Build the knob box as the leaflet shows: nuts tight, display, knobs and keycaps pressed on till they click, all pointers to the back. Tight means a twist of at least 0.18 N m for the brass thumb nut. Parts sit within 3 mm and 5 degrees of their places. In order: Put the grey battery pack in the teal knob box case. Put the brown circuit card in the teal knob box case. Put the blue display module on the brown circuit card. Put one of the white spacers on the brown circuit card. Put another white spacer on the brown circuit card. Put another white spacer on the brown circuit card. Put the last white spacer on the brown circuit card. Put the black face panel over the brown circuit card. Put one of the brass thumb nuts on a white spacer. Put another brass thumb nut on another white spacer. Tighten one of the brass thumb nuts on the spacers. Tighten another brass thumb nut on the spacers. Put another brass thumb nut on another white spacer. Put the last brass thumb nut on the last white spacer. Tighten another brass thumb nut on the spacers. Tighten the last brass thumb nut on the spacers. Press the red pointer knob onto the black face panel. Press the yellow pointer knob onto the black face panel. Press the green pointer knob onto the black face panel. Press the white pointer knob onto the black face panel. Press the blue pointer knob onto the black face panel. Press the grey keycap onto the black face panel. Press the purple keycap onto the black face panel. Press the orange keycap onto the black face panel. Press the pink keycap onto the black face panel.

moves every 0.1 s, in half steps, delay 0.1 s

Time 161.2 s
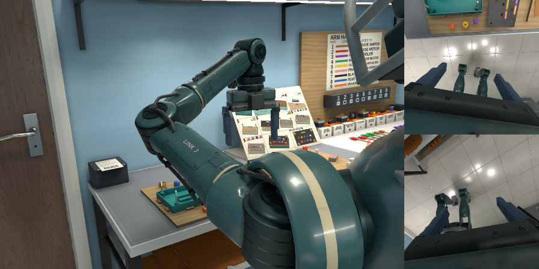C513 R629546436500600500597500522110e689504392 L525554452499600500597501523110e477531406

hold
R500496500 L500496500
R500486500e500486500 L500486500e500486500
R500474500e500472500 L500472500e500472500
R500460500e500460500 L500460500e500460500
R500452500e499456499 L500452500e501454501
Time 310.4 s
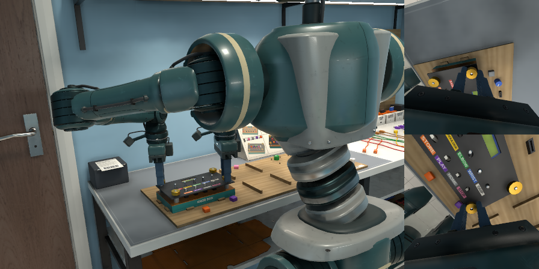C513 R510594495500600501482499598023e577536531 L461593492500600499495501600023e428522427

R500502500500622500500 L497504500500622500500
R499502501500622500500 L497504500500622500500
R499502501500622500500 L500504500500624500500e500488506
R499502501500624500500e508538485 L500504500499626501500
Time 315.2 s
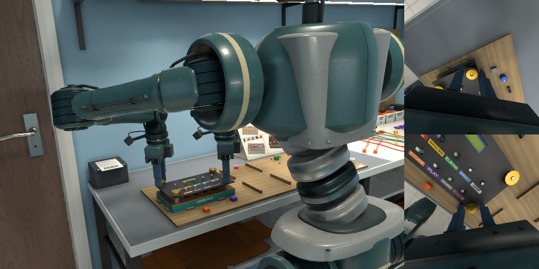C513 R511594495500600501495499600033e573521533 L460594491500600499507501600029e428522427

hold
hold
hold
R500500500500550500500 L500500500500550500500
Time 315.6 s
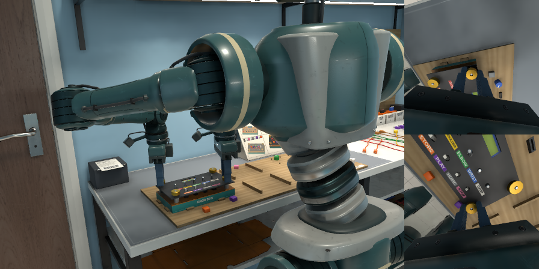C513 R511594495500600501482499598023e573521533 L460594492500600499494501600023e428522427

R500500500500598500500 L500500500500600500500e499488501
R500500500500622500500 L500500500500622500500
R500500500499624499500 L500500500500624500500
R500500500499624499500 L500500500500624500500
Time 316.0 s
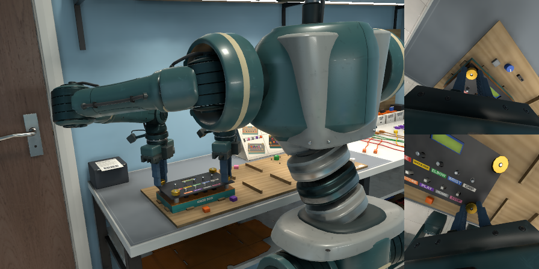C513 R511594495500600501547499588023e573523533 L460594492500600499558501582023e428521428

R500500500500624500500 L500500500499624499500e499488501
R500500500500624500500 L499500499499622499500
R501500501500624500500 L499500499499624501500
R501500501500624500500 L499500499499624501500
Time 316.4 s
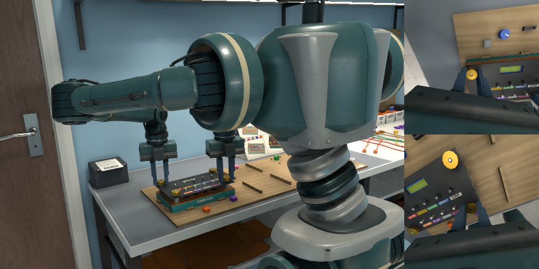C513 R510594495500600501598500519023e574527532 L461594492500600499600500507023e428519428

R501500501499624499500 L499500499500624500500e500490503
R501500501499622499500 L497500500500622500500
R501500501500624500500 L497500500499624501500
R501500501500624500500 L497500500499624501500e500492503
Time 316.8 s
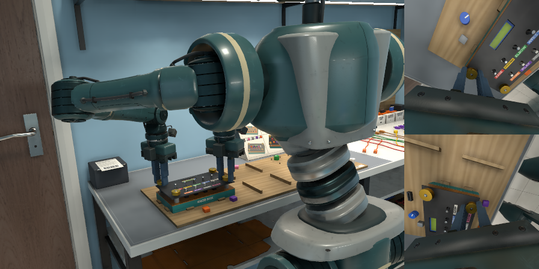C513 R510594495500600501576500435023e576532531 L461594491500600499568499426023e427518428

R501500501500622500500 L496500502499622501500
R501500501499622499500 L496500502499622501500
R503500500499624499500 L496500502499624501500e500492503
R503500500500624500500 L496500502499624501500
